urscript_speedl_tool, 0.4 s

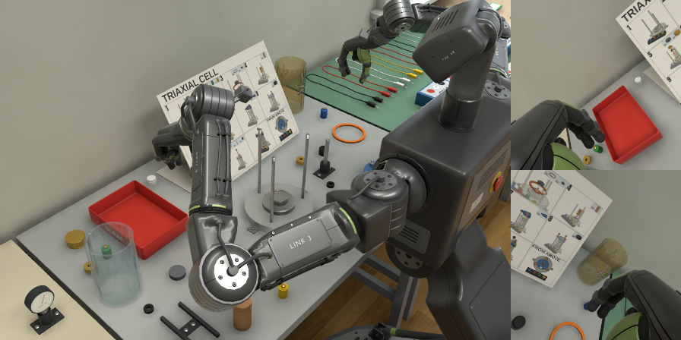R 272 715 1334, 3 100 0, -65 2 76, 41, tips 15 18 124, 24 75 125, 6 75 125, -10 40 66, -21 39 60. L -139 688 887, -1 100 0, 74 0 -67, 41, tips 15 -18 124, 24 -73 126, 6 -75 125, -10 -40 66, -21 -39 59. Base. Camera 965, 0 62 79, 100 -1 0

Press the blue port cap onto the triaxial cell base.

speedl(in_tool([-0.071, 0.157, 0.166, 0.00, 0.02, 0.20]), a=5) # right
rq_move(177) # right
set_thumb([0.001, 0.016, -0.002]) # right
set_index([-0.001, -0.013, -0.001]) # right
set_middle([-0.001, -0.011, -0.002]) # right
set_ring([0.000, 0.000, -0.002]) # right
set_little([0.000, 0.000, 0.000]) # right
speedl(in_tool([-0.001, 0.007, 0.007, 0.00, 0.00, 0.00]), a=5) # left
rq_move(176) # left
set_thumb([0.001, -0.015, -0.005]) # left
set_index([-0.001, 0.012, -0.004]) # left
set_middle([0.001, 0.011, -0.002]) # left
set_ring([0.000, -0.001, -0.003]) # left
set_little([0.000, 0.000, -0.002]) # left
set_base([0.000, 0.000, 0.000])
